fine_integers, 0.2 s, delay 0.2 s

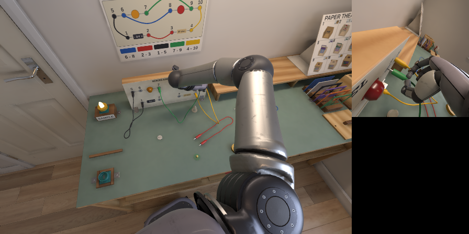R 535 -398 134, 24 -29 -93, -35 -92 19, 0, tips 14 29 91, 17 43 92, 6 38 53, -9 36 47. Base. Head -28 56. Camera 113 -36 686, 49 -26 -83, -47 -88 0
53455,-39829,13382,28239,-4696,4252,0,1364,2911,9087,1741,4256,9197,583,3783,5349,-855,3562,4729,0,0,0,-4937,9764

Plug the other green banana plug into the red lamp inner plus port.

54995,-40081,13544,28216,-4158,5073,0,1530,3709,8694,1731,3533,8683,583,3735,5258,-856,3662,4693,24,-4,4,-4932,9762
